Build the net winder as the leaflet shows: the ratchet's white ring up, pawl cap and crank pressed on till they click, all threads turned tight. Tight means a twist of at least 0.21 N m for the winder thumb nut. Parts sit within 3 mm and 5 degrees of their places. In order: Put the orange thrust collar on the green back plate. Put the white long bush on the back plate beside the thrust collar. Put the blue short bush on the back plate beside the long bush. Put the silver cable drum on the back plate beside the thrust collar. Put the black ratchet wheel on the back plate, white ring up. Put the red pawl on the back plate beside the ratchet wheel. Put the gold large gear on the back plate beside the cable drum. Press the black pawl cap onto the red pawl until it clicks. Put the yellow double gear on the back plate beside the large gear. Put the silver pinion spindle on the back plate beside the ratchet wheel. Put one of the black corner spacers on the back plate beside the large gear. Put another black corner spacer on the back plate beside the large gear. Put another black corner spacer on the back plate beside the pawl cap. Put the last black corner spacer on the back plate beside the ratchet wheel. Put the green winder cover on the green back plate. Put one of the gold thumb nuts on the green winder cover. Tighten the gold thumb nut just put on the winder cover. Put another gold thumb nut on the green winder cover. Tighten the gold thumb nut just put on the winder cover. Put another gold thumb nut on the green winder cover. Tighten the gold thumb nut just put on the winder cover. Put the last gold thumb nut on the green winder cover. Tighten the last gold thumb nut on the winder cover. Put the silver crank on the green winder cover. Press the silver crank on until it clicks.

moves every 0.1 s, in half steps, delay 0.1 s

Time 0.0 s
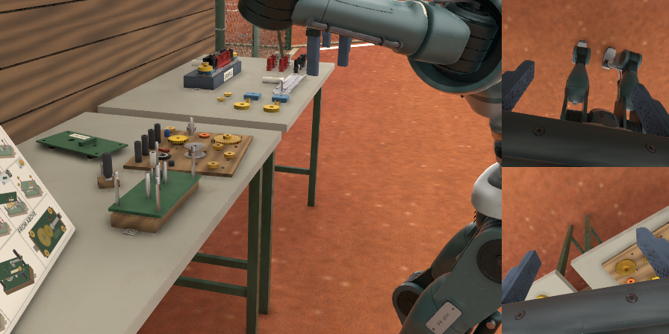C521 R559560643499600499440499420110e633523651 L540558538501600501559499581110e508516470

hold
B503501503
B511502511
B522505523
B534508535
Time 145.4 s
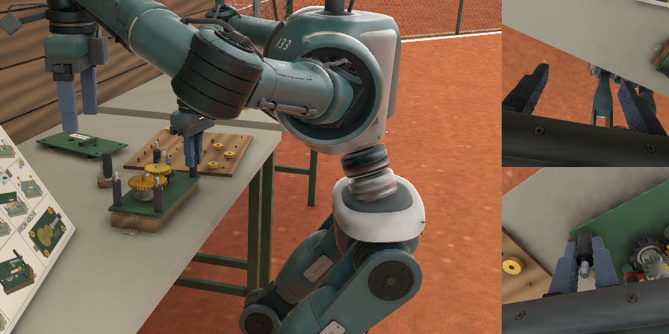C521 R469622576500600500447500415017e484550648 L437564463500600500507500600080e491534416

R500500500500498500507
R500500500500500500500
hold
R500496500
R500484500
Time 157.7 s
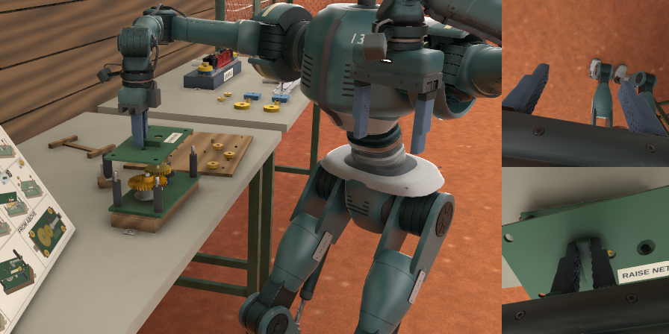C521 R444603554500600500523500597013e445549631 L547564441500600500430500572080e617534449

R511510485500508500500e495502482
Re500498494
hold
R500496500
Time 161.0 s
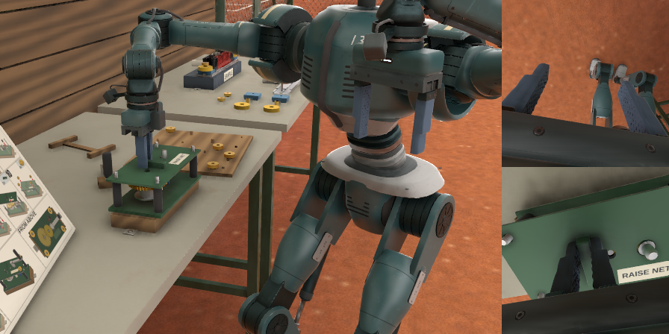C521 R446613550500600500527500596013e443551625 L547564441500600500430500572080e617535449

R500498500500504500500
R499502499
R500504500500498500500
hold
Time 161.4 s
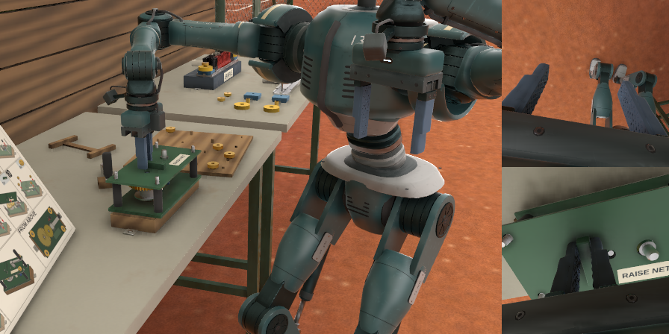C521 R446614550501600500528500596013e443551625 L547564441500600500430500572080e617535449

hold
R501502499501500501510
R501502499501500501507
R500502500
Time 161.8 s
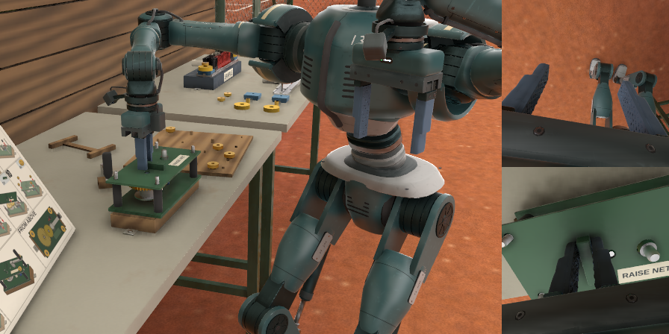C521 R446614550500600499528500596020e443551625 L547564441500600500430500572080e617535449

hold
R499498501
R500486500
R500470500
R500452500
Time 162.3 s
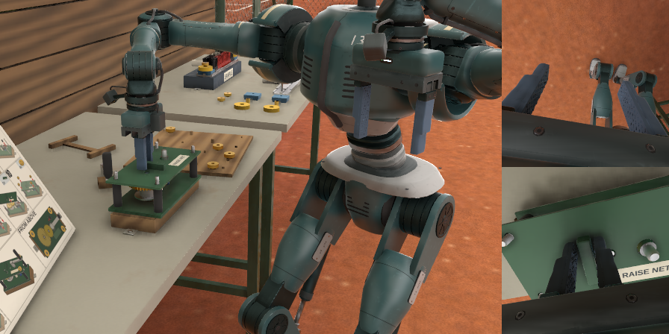C521 R446613550500600500527500596020e443551625 L547564441500600500430500572080e617535449

R500442500499500499505
R500448500
R500464500
R500482500
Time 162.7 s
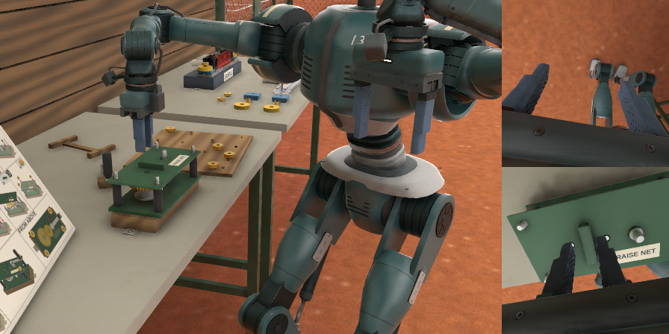C521 R446602550501600499527501596025e444548626 L547564441500600500430500572080e617535449

hold
hold
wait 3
B501501497
B503502490
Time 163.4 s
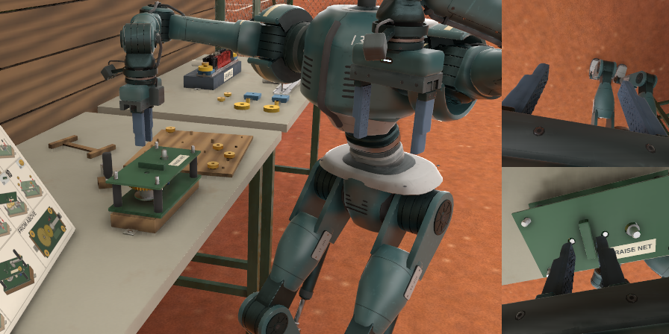C521 R446600550501600499527500596025e444547626 L547564441500600500430500572080e617535449

B505505479
B507507468
B510509457
B513511448
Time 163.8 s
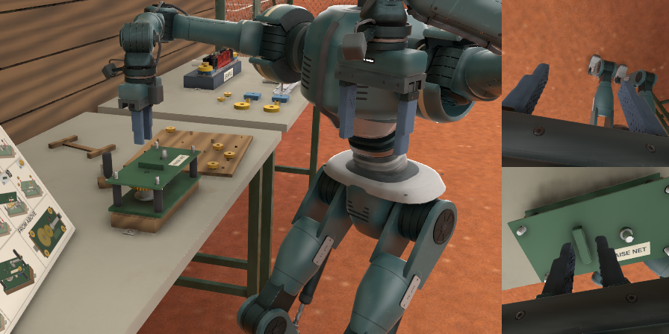C521 R445600554501600499533500594025e447547630 L539564440500600500434500575080e610535444

B515513439
B517515432
B519516427
B520517422
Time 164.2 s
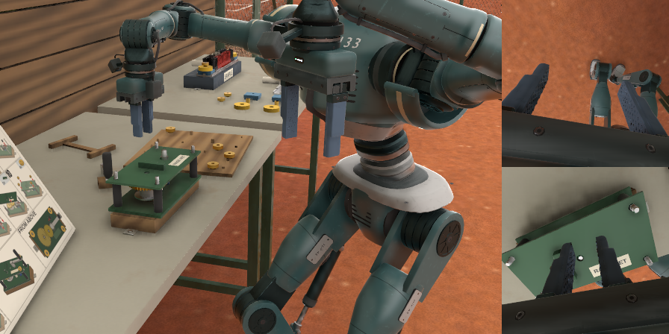C521 R443600568501600499548500587025e458547642 L516564438500600500448500586080e587535430

B520517420
B520516420
B520516420
B520516421
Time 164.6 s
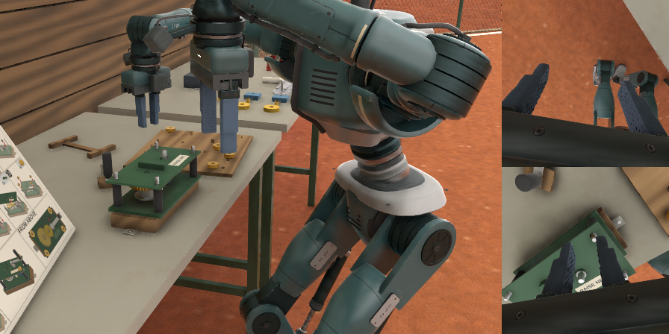C521 R443600585500600499567501574025e475547654 L485564443500600500470500595080e552535419

B518516425
B517515431
B515513439
B513511446
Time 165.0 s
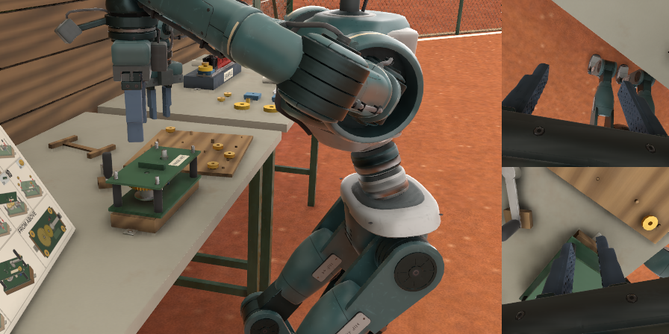C521 R448600602500600499582501557025e494547662 L457564454500600500491500600080e517535416

B511510456
B508508466
B505505477
B503502488
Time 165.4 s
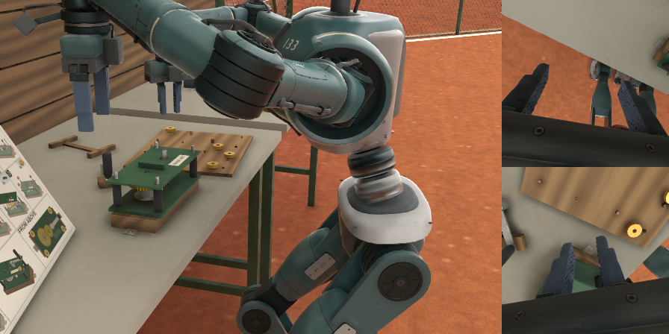C521 R452600612500600499589500545025e507547665 L441564463500600500505500600080e495535417

hold
hold
hold
hold
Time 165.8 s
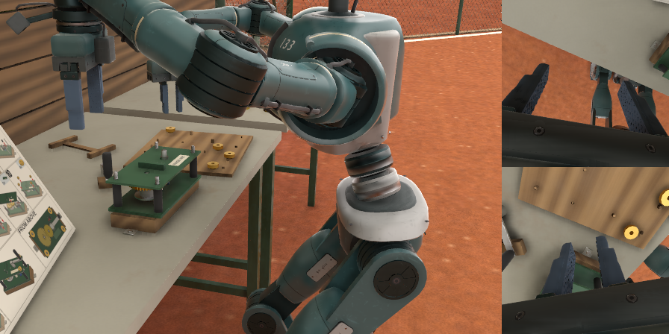C521 R453600613500600499590500544025e508547665 L439564465500600500507500600080e492535418

hold
R504502498500488500500
R513504498500472500500
R524502498500446500500
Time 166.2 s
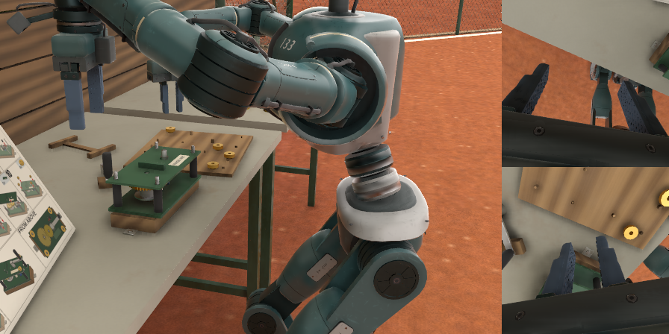C521 R454600613500600499589500546025e508547665 L439564465500600500507500600080e492535418

R535498494501424499516
R541498491501410499500
R544498491499404499500
R545500493499402499500
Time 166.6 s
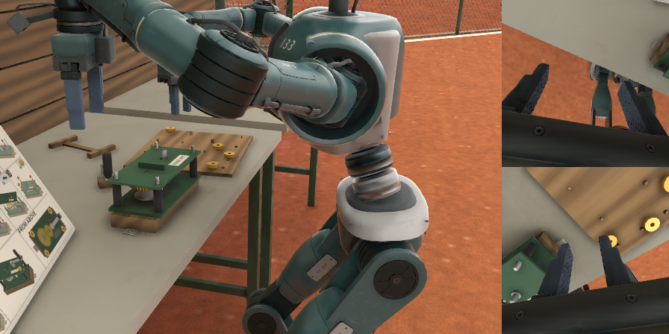C521 R460600612501600500555500583036e511548666 L439564465500600500507500600080e492535418

R545502493500402500500e524496509
R542510493500400500500
R538516494500402500500
R534526496499402499500
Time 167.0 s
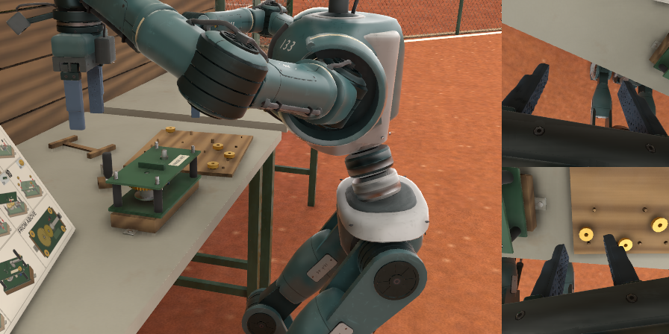C521 R469601610500600500486500599041e517549668 L439564465500600500507500600080e492535418

R528532496499402499500
R524538495501402499500
R520540496500402500500
R514542497499402499500e507510504
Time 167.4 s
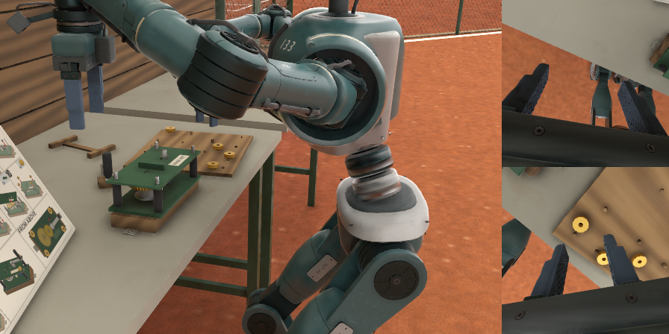C521 R476608609500600500424500565041e520552670 L439564465500600500507500600080e492535418

R510544498499402499500e504506501
R507544498500402500500e500506500
R507544498500402500500
R506544500500402500500
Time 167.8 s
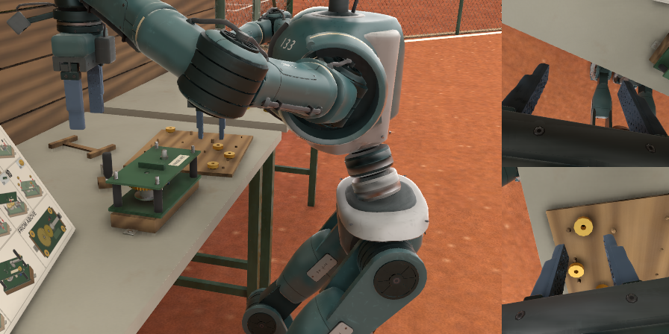C521 R478617608500600500400500499041e521554670 L439564465500600500507500600080e492535418

R504544498500402500500
R503540500500408500500
R501538499499416499500
R500528500499436499500
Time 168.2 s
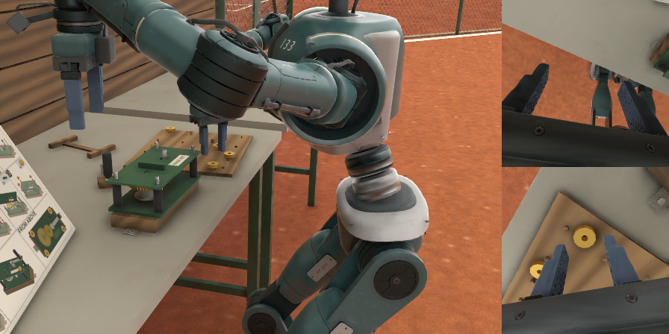C521 R479626608500600500425500434041e520557670 L439564465500600500507500600080e492535418

R500518500500456500500
R500508500500478500500
R500502500
hold
